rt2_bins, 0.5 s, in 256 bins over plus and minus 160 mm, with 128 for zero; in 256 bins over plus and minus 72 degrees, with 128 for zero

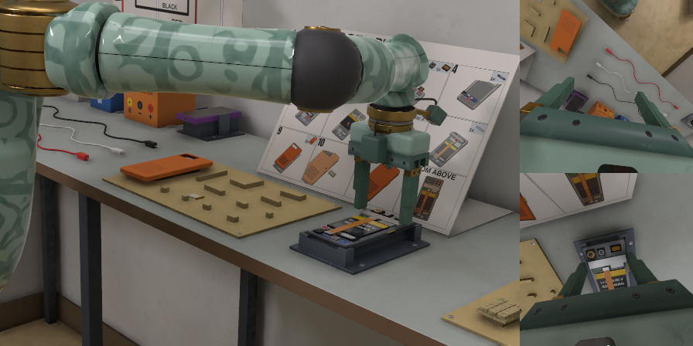R 560 -400 46, 0 0 -100, -1 -100 0, 72. L 486 241 307, 0 -1 -100, -40 92 -1, 110. Camera -375 -1072 429, 68 68 -29, 71 -70 4

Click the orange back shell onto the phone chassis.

0 120 205 141 128 128 129 65 128 128 128 128 128 128 0
